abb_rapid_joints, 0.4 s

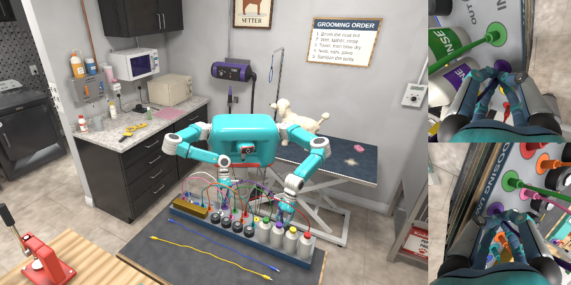R joints 95 51 -91 121 66 -72 139, 453 -133 992, 45 3 -89, 66 -68 31, 1, tips 0 -4 122, 10 0 123, 0 11 123, -6 0 123. L joints 94 42 -93 73 -81 55 -124, 614 137 990, 31 -22 -93, -95 -14 -28, 1, tips 0 4 121, 11 0 123, 0 -10 123, -6 0 122. Torso joints 469. Base. Camera 1487 -182 1923, -88 0 -48, 0 100 -1
T_ROB_R: MoveAbsJ [94.5,51.0,-90.7,121.4,65.9,-71.8,139.1], vmax, fine, tool0;
T_ROB_R: g_MoveTo 1.0;
T_ROB_R: Set_thumb [0.0,-3.8,121.9];
T_ROB_R: Set_index [10.1,0.0,123.4];
T_ROB_R: Set_middle [0.0,10.6,123.4];
T_ROB_R: Set_ring [-6.3,0.0,122.6];
T_ROB_L: MoveAbsJ [93.5,42.1,-92.9,73.3,-80.7,54.5,-124.4], vmax, fine, tool0;
T_ROB_L: g_MoveTo 1.0;
T_ROB_L: Set_thumb [0.0,4.5,121.0];
T_ROB_L: Set_index [11.0,0.0,123.0];
T_ROB_L: Set_middle [0.0,-9.9,123.3];
T_ROB_L: Set_ring [-6.0,0.0,122.2];
Set_torso [469.2];
Set_base [0.0,0.0,0.0];

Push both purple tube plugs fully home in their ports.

T_ROB_R: MoveAbsJ [93.2,50.3,-91.5,120.6,64.9,-71.2,139.0], vmax, fine, tool0;
T_ROB_R: g_MoveTo 0.0;
T_ROB_R: Set_thumb [0.0,12.7,110.7];
T_ROB_R: Set_index [-18.2,0.0,103.2];
T_ROB_R: Set_middle [0.0,-17.6,102.6];
T_ROB_R: Set_ring [20.5,0.0,102.7];
T_ROB_L: MoveAbsJ [93.4,41.7,-92.9,72.9,-80.2,55.2,-124.6], vmax, fine, tool0;
T_ROB_L: g_MoveTo 0.0;
T_ROB_L: Set_thumb [0.0,-13.2,108.1];
T_ROB_L: Set_index [-19.7,0.0,99.2];
T_ROB_L: Set_middle [0.0,21.1,98.3];
T_ROB_L: Set_ring [22.1,0.0,99.2];
Set_torso [468.1];
